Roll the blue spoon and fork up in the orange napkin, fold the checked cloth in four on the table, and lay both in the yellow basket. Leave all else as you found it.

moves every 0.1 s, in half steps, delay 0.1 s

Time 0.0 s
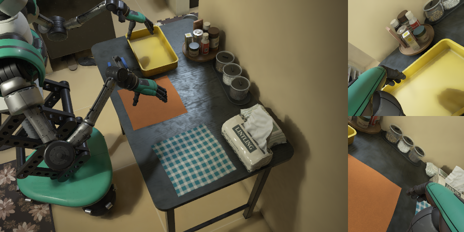C552 R473746465499600500595501532096t515488623i521606624m504606625r487607622l472604602e407722387 L458750572500600500405500469096t515512623i521394624m504394625r487393622l472396602e359739573

hold
B500498500
B500491501
B499482502
B498473502
B498465503
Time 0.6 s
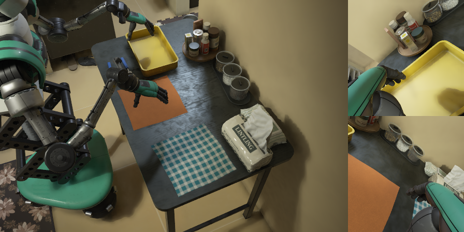C552 R473746463500600499595501532096t515488623i521606624m504606625r487607622l472604602e408722384 L458751570501600499405500469096t515512623i521394624m504394625r487393622l472396602e360739570

B498458504
B497452505
B497447505
B497442505
B497440505
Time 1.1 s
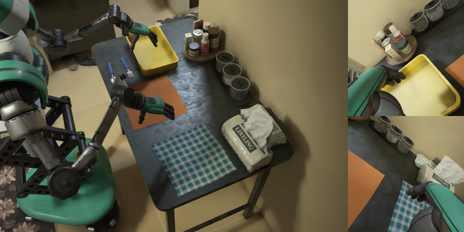C552 R480746442500600500594501533096t515488623i521606624m504606625r487607622l472604602e415722363 L463750549500600499405500468096t515512623i521394624m504394625r487393622l472396602e364739549

B497439505
B497440505
L499500502 B497441505
B497445505
B497450505
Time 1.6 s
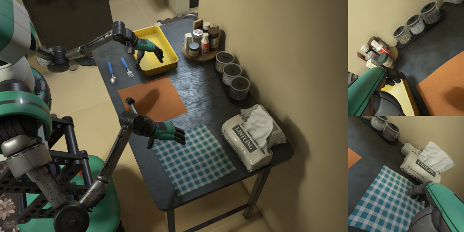C552 R490746412499600500594501535096t515488623i521606624m504606625r487607622l472604602e426722335 L471750518500600500406500466096t515512623i521394624m504394625r487393622l472396602e371739519

B498456504
B498463503
R499498504 B498471502
B499480502
B500489501
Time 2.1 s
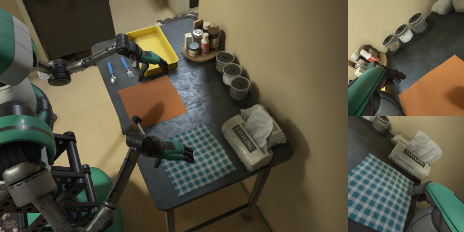C552 R496746394499600500593501536096t515488623i521606624m504606625r487607622l472604602e433722315 L476750501500600500406500465096t515512623i521394624m504394625r487393622l472396602e377739499

hold
hold
hold
hold
hold
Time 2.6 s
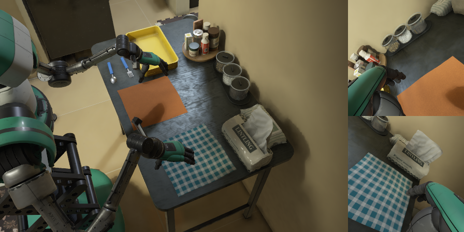C552 R496746394499600500593501537096t515488623i521606624m504606625r487607622l472604602e435722313 L476750500500600500406500465096t515512623i521394624m504394625r487393622l472396602e377739496

hold
hold
hold
R488502515500498500500t500505501i500495501m500494500r500495500l500496502 L483502524t500495501i500505501m500506500r500506500l500504502
R476504530t500511501i500489501m500489500r500489500l500492504 L467504545500498500500t500489501i500511501m500511500r500511500l500508504
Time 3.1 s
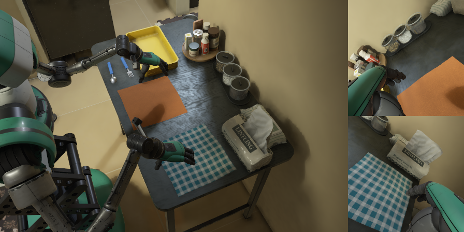C552 R496746394499600500593501536096t515488623i521606624m504606625r487607622l472604602e434722313 L476750500500600500406500465096t515512623i521394624m504394625r487393622l472396602e377739496

R469504538500496500500t500511501i500488501m500488500r500488500l500492504 L457506559t500489501i500512501m500512500r500512500l500508504
R469504540500496500500t500513500i500488500m500488500r500488500 L457506561500498500500t500487500i500512500m500512500r500512500
R469504538500496500500t500512500i500489500m500488500r500488500l501494503 L457504559t500488500i500511500m500512500r500512500l501506503
R471504538500496500500t500512500i500489500m500488500r500488500l501490503 L458506557500498500500t500488500i500511500m500512500r500512500l501509503
R472504537500496500500t500513500i500489500m500488500r500488500l500486502 L458506557t500487500i500511500m500512500r500512500l500514502
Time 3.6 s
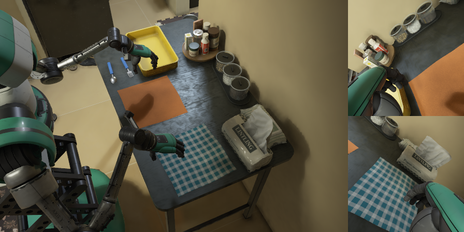C552 R489748403499600500592501540066t515506624i521587626m504588625r488588622l472594607e436726318 L466752515501600500407500463066t515494624i521413626m504413625r488412622l472406607e367739501

R472506537500496500500t500504500i500499500m500499500r500495500l500491501 L458506557500498500500t500488500i500512500m500512500r500512500l500515501
R469506538500496500500t501516498i500493499m500497499r500495500l500494500 L457504559t500490500i500511500m500511500r500510500l500511500
R469504538500496500500t500501500i500496500m500496500r500497500l500499500 L457506559500498500500t500498500i500505500m500505500r500505500l500504500
R469504538500496500500t500503500m500495500r500496500l500496500 L460506558t500498500i500503500m500503500r500503500l500504500
R472506537500496500500i500498500m500496500 L460506558501498503500t500501500
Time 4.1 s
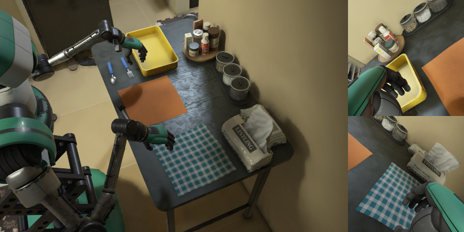C552 R482749412500600500591501542042t516521624i521577625m504580625r488578622l473581609e437730325 L456753529501600499408501462038t515480624i521428626m504427625r488427622l473423609e357737504

R472506537500496500500t500511498i500494499 L458506557501498503500t500493499i500505499m500502499
R472504537500496500500t499500500i500499500 L458506557500498500500t500498500i500501500m500501500
R469504538500496500500t500498500 L458506557500498500500t500495499i500503499m500502499
R469506538500496500500t500494501 L459508555500498500500t500501500i500498500m500500501
R470506536500496500500 L463518550500498500500
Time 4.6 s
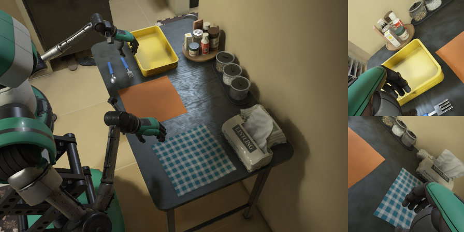C552 R474750423500600499589501546040t515520624i521574625m504576625r488576622l472578609e437734333 L445755546500600500408500460031t515476624i521431625m504429625r488428622l472426609e349734507

R472504537502496501500 L470530540500498500500
R472504537502496501500 L482540525
R471506538500496500500 L492546510
R472506537500496500500 L497550501
R473504535500496500500 L500548500
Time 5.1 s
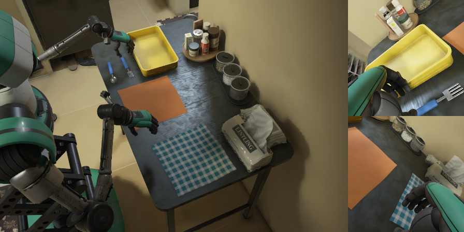C552 R467752432500600500587500549042t515518624i521575625m504576625r488576622l472578609e437737342 L440763553500600499409500459034t515478624i521429625m504429626r488428622l472426609e345734506

R482502521 L500530500
R493500508
hold
hold
hold
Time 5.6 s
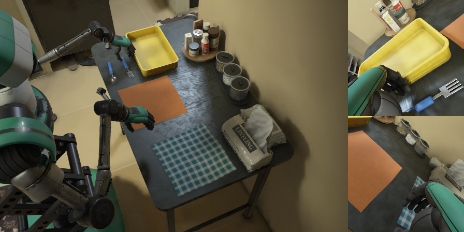C552 R464752436500600500586500550042t515518624i521575625m504576625r488576622l472578609e437739346 L440769553500600500409500459034t515478624i521429625m504429626r488428622l472426609e345736504

hold
L494518494
L490534488500502500500
L490542488
L496534494
L500522500
